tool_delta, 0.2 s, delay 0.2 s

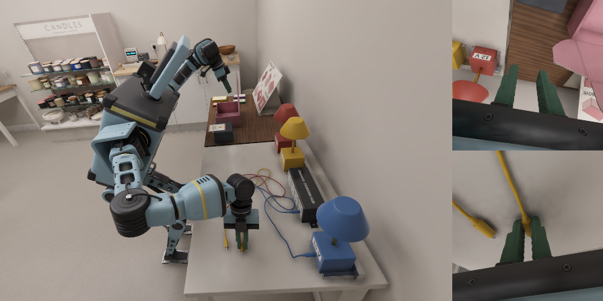R -8 669 401, -3 93 -36, 100 1 -8, 11. L -20 382 1098, 35 93 1, -1 -1 100, 26. Base. Camera 1484, -5 57 82, 100 9 0

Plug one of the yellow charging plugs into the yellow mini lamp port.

R499499497500500499489 L500500500 B500500500
